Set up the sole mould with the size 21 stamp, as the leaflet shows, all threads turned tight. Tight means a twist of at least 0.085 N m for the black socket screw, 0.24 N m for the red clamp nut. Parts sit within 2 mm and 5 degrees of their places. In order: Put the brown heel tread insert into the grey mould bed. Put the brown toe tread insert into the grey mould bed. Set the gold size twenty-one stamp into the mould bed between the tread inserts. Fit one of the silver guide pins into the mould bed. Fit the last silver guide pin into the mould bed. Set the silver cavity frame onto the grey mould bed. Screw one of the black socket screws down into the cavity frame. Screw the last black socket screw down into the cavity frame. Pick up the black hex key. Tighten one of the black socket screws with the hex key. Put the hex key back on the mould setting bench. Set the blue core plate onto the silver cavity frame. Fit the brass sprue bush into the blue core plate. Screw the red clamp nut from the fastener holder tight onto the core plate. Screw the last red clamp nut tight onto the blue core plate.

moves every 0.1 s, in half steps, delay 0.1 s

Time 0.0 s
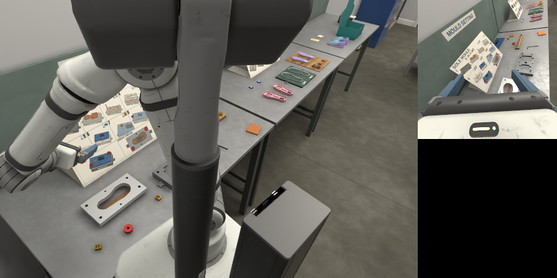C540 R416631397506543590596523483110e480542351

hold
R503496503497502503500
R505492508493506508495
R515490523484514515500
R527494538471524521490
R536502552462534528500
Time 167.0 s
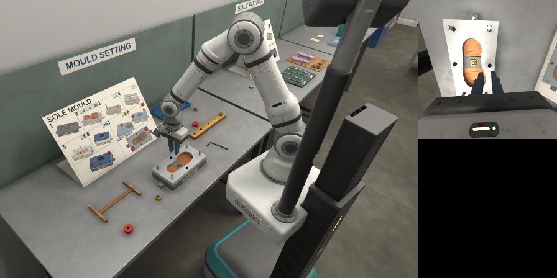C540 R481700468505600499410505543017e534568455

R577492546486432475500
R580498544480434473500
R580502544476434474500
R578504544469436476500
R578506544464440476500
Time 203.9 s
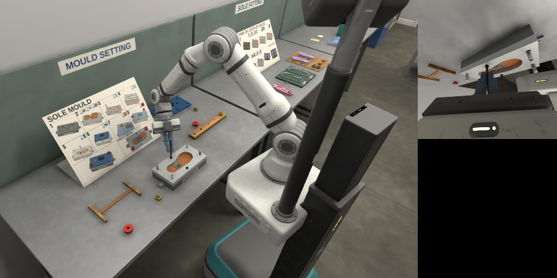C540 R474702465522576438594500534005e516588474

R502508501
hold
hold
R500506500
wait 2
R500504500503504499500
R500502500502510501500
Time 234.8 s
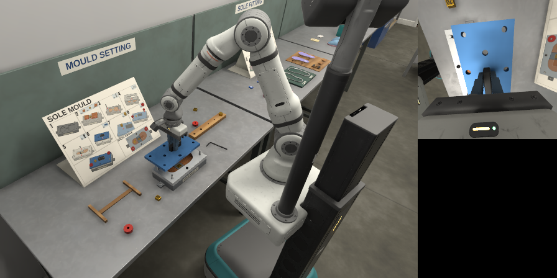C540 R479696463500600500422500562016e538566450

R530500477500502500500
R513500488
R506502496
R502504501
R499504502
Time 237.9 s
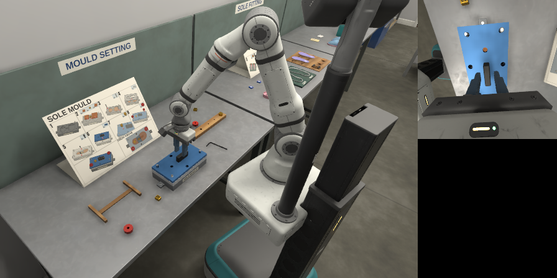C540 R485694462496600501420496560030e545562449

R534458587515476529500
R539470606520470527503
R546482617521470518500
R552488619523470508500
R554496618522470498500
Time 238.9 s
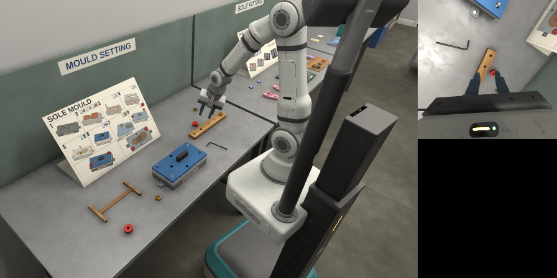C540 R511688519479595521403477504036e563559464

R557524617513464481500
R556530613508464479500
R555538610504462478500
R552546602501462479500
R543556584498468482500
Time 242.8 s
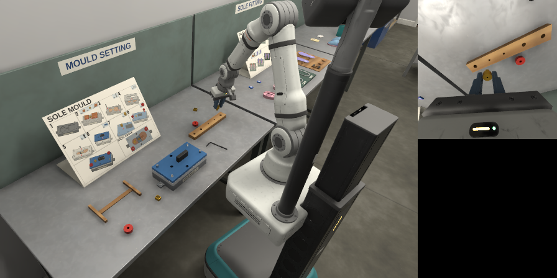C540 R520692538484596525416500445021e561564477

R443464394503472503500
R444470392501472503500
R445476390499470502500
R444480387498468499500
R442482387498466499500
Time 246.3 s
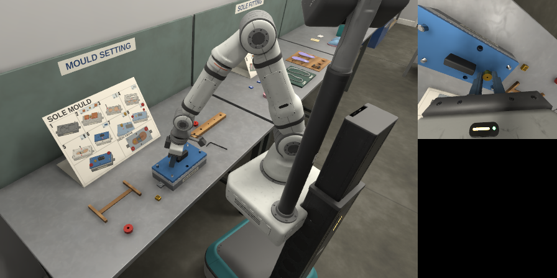C540 R477702449479598502493500400021e538565444

hold
R500506500
R500510500
R500512500
R500510500
hold
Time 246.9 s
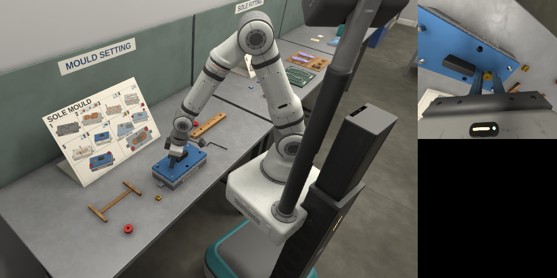C540 R477704449480598502493500400021e536566445

hold
hold
R500502500500500500510
R500502500500500500508
hold
hold
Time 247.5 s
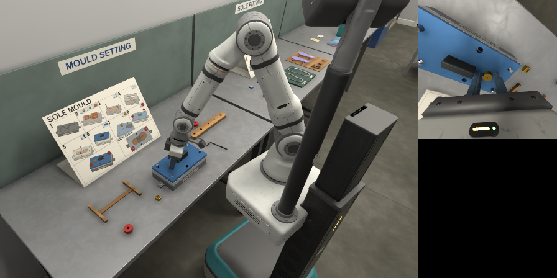C540 R477704449480598502493500400031e536567445

R501492498
R501480498
R501468503
R503458510
R505450527501502503500
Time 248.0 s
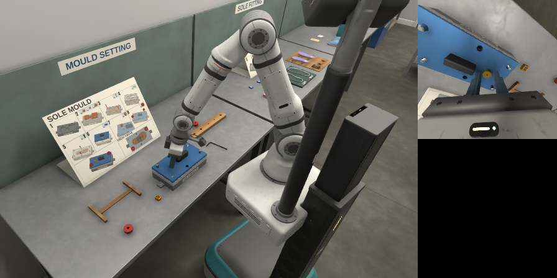C540 R477698450479598502493500400029e541564445

R510448553504504508500
R517456581505506510505
R519468603507508511500
R521480617510508508509
R525490622511508504500
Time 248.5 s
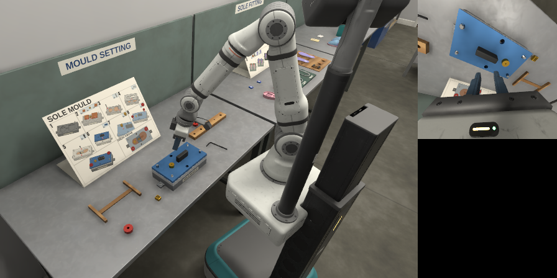C540 R481688471472596508487504401029e553559450

R527500623510510502512
R527508623509510499500
R527514623508508496504
R527518623508506496500
R528526621507504494500
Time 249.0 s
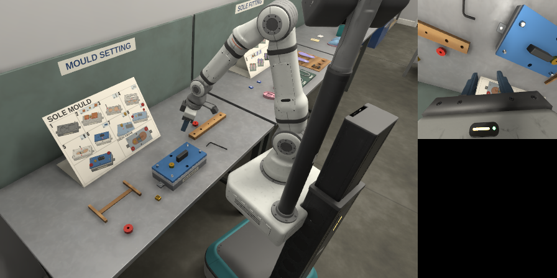C540 R487690500473595516481511402043e552562462

R529532617502504488500
R529542611494502481500
R529550605486500474500
R527556587481500472500
R521558563479500475500
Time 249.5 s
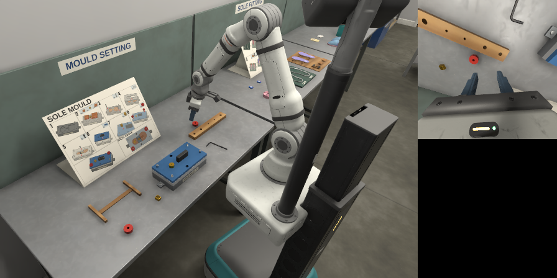C540 R495700530489599510481508402043e543573483

R513550539483500483500
R506538519491500490500
R502524505
R502510501
hold
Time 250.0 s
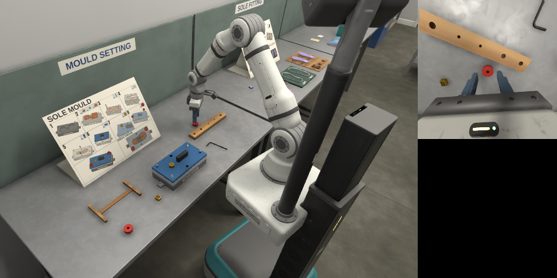C540 R498710537500600500481500402043e538581492

hold
hold
hold
R498506499500508500500
R498514499500518500500
R498524499500526500500
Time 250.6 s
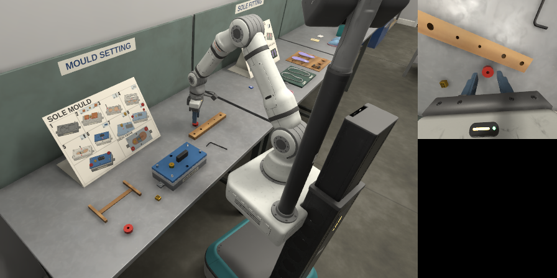C540 R498712537500600500475500403043e537582493

R498530499500530500500
R500530500500520500500
R500524500
hold
hold
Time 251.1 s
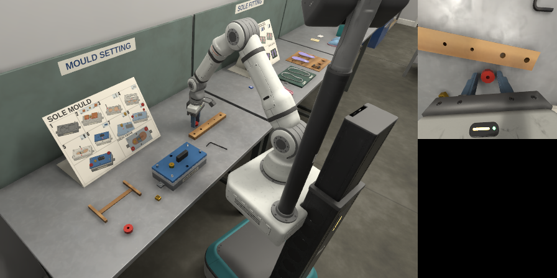C540 R497718537500600500462500408043e535585495

R500500500
R500500500500500500460
R500500500500500500460
R500500500500500500460
R500500500500500500463
hold
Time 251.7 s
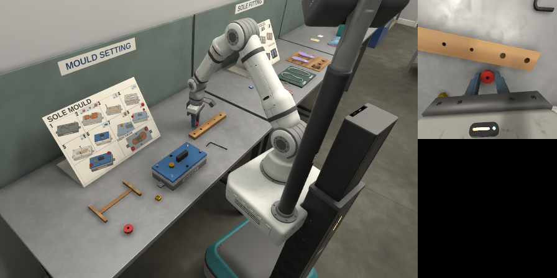C540 R497718537500600500462500408030e535585495

hold
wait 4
R500488500
R499474497502496501500
R498458489508484507500
R496448477515468512500
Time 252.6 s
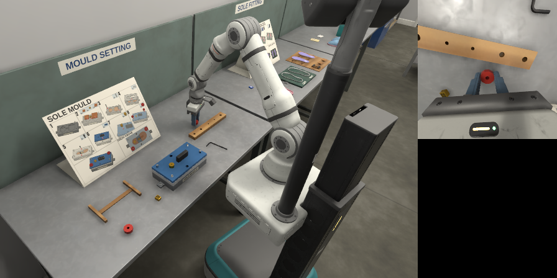C540 R497714536498600502467502406030e537582492

R492448465520450514500
R488454457525438513500
R488464453526432512500
R489468449525430507500
R490474447521430501500
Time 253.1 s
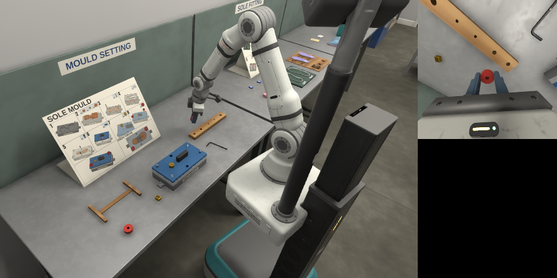C540 R494702525481597518520522404030e545570478

R490476445518428496500
R493480444516428491500
R494482442515428488500
R491484443515428488500
R491484443515428488500
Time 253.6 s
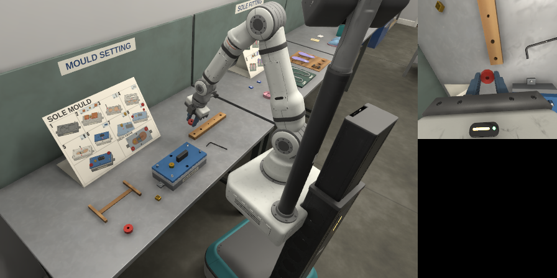C540 R492697510476595518576530442030e549564467

R494488442515426488500
R493488444513426488500
R495492445509428486500
R495492445507428481500
R497494444502430477500
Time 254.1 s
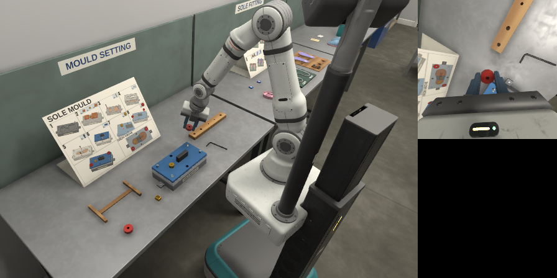C540 R490694493479597512597519512030e551562460

R497496444497432473500
R500500449493436472500
R501504456493442474500
R503506469492458480500
R501506481494476487500
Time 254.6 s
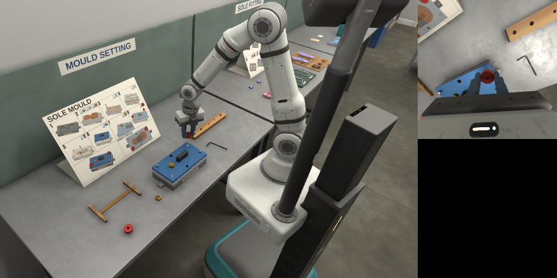C540 R491694483497600501583502556030e546563458

R501506492496490494500
hold
R500500500500500500500
R500498500
hold
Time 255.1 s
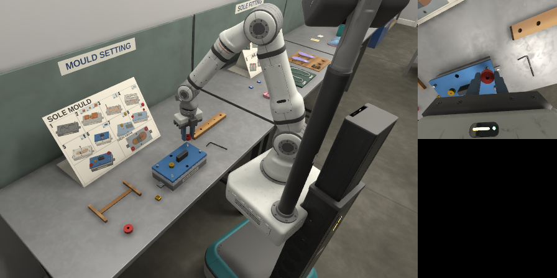C540 R490695482500600500580500559030e544564459

hold
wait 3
R500508500
R500516500
R499526502
R499528502
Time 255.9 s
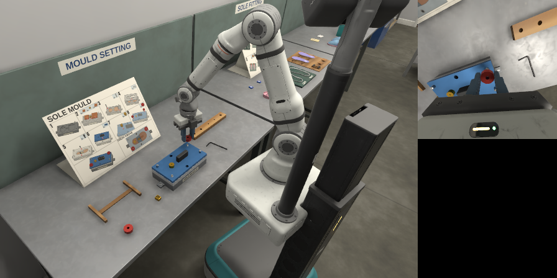C540 R490698482500600500580500559030e542565460

R500522500
R500514500
R500510500
R500508500
R500506500
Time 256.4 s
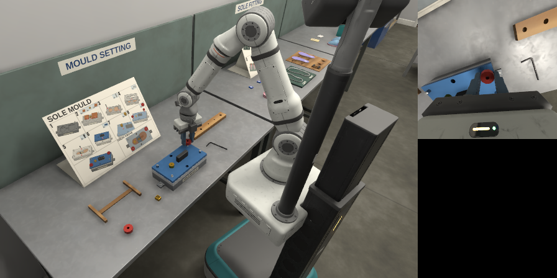C540 R490702482500600499581500559030e539567461

hold
hold
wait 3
R500502500500508500500
R500502500500546500500
R500502500500590500500
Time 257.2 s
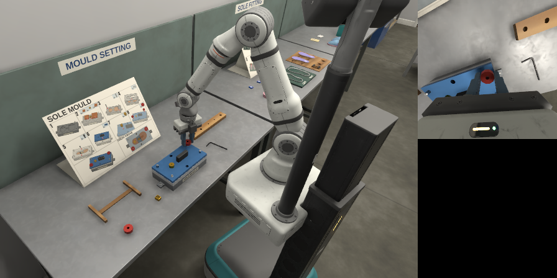C540 R490703482500600500584500554030e539567461

R500502500501612498500
R500502500501616498500
R500502500500618500500
R500502500500618500500
R500502500501618498500
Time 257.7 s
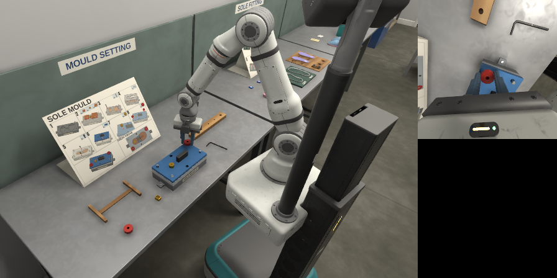C540 R490703482499600500591500458030e539567461

R500502500501618498500
R500502500500618500500
R500502500498616499500
R500502500498616499500
R500502500500618500500
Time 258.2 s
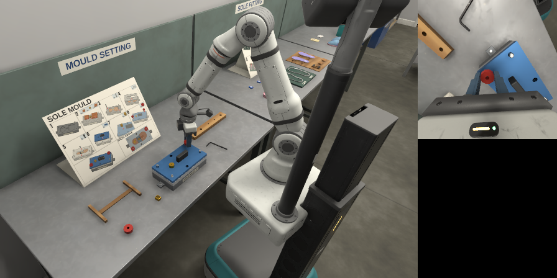C540 R491703482500600500507500400030e539567461

R500502500498618499500
R499502502498618499500
R499502502500618500500
R499502502500618500500
R499502502500618500500
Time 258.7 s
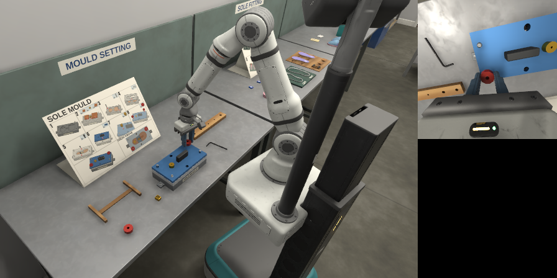C540 R490703481500600500416500446030e539567461

R499502502500618500500
R499502502500616500500
R499502502500616500500
R501502503500618500500
R501502503500618500500
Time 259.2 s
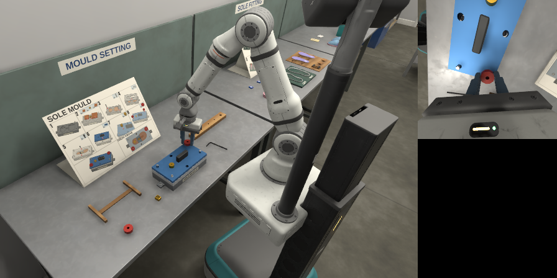C540 R490703481500600500412500547030e538567461

R501502503500618500500
R501502503500618500500
R502502501500618500500
R502502501500610500500
R502502501500570500500
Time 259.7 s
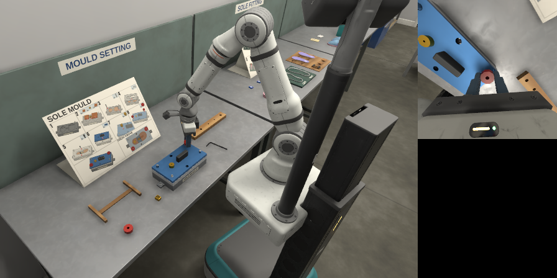C540 R490703482500600500498500600030e538567461

hold
R502502501500506500500
hold
hold
R502502501500500500510
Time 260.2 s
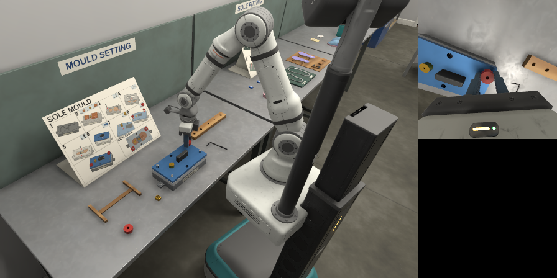C540 R490703482500600500519500598030e538567461

hold
hold
hold
R500498500500492500500
R500498500500452500500
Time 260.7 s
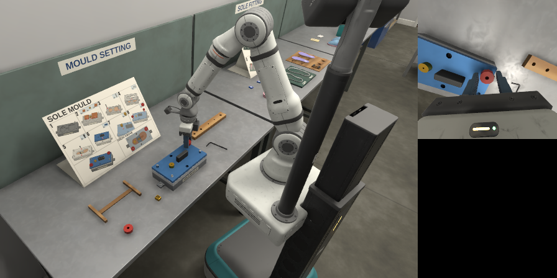C540 R491703482500600500518500598040e538567461

R498500499500408500500
R498500499500386500500
R500500500500382500500
R500500500500382500500
R500500500500382500500
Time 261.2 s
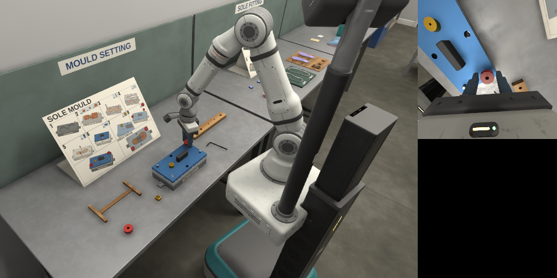C540 R490703482500600500436500577040e538567461

R500500500499382502500
R500500500499382502500
R502500501500382500500
R500500500500382500500
R500500500500382500500
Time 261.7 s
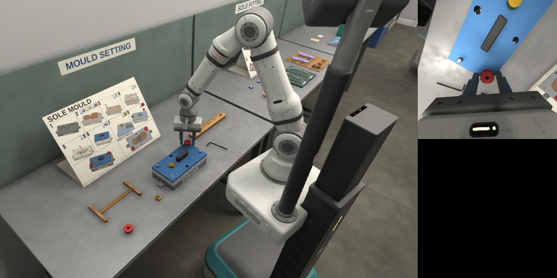C540 R490703482500600500402500479040e538567461

R500498500500382500500
R501498498500382500500
R500500500500382500500
R500500500500382500500
R500500500500382500500
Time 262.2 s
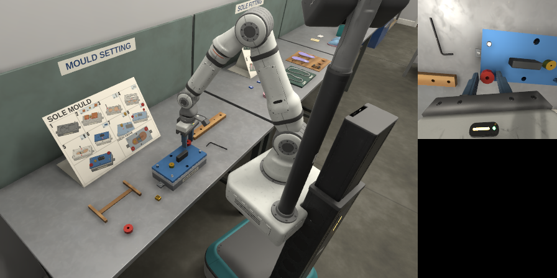C540 R490703482500600500473500404040e538567461

R500500500500382500500
R500500500500382500500
R500500500500382500500
R500500500499380502500
R500500500499380502500
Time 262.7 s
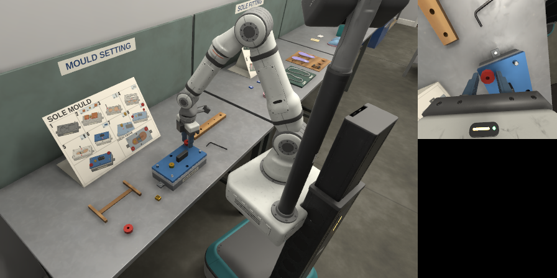C540 R490703482500600500573500431040e538567461

R500498500500382500500
R500498500500382500500
R500500500500382500500
R502500501499382502500
R500500500499390502460
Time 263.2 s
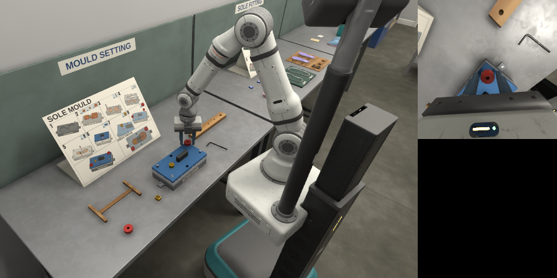C540 R490703482501600500595500533040e538567461

R500500500500430500500
R500500500500474500500
hold
R500500500500508500500
R500500500500548500500
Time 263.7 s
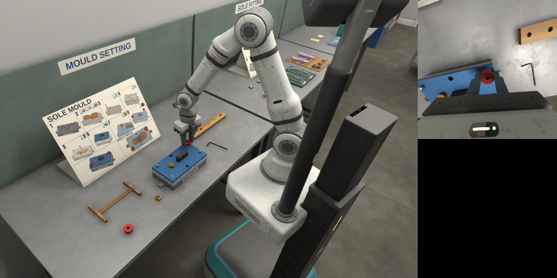C540 R490703482500600500573500568030e538567461

R500500500500592500500
R500500500500614500500
R500500500500618500500
R500500500500620500500
R500500500501618498500
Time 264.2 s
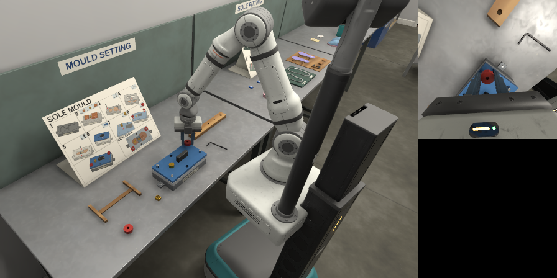C540 R490703482500600500599500487030e538567461

R500500500501618498500
R500500500500618500500
R500500500500618500500
R500500500501618498500
R500500500501618498500
